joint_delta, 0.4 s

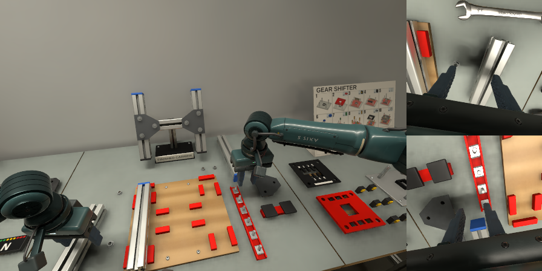R joints 79 49 -89 103 -98 85 -126, 452 -221 933, -1 0 -100, 0 100 0, 34. L joints 66 64 -81 127 71 -84 54, 362 240 921, 7 -1 -100, 16 99 0, 64. Torso joints 438. Base. Camera 115 -16 1382, 79 -15 -59, -18 -98 0

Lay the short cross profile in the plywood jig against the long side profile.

R487446496446486485502492 L495537502461541501399500
